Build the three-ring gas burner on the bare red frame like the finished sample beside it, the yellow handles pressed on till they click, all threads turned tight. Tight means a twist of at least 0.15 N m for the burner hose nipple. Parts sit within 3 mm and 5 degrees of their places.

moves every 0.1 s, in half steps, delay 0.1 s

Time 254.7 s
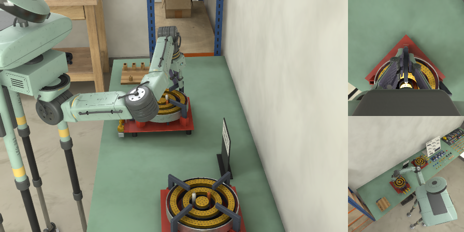C534 R504723637516597518574500433010e473688541

R500508500
R500506500
hold
hold
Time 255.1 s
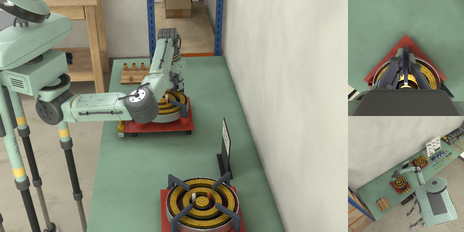C534 R504724637516597518574500433010e473689541

R500502500500498500512
hold
R500502500
hold
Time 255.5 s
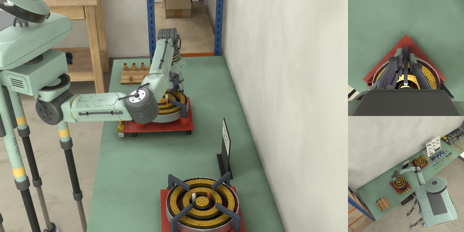C534 R504725637516597518575500434018e473689541

hold
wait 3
R500488500
R500474500500500500506
R499460504
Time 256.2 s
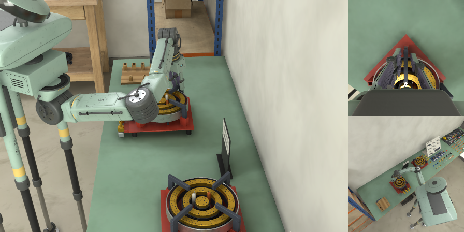C534 R504723637516597518575500434022e473689541

R497454510500498500500
R488468534500492500500e504474530
R476488560500486500500
R465500590501478498500
